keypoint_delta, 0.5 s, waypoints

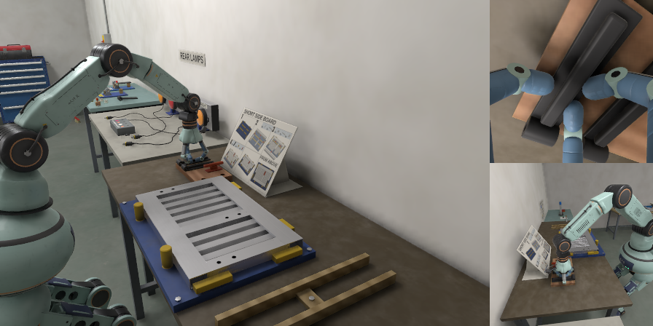R -224 545 1409, 1 100 0, 49 0 -87, 23, tips 0 -25 134, 16 10 132, -12 9 134. Base. Camera 1347, -1 37 93, 100 1 0

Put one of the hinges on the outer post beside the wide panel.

R500501500509499484491499517t500510495i491495494m510493492 B500500500
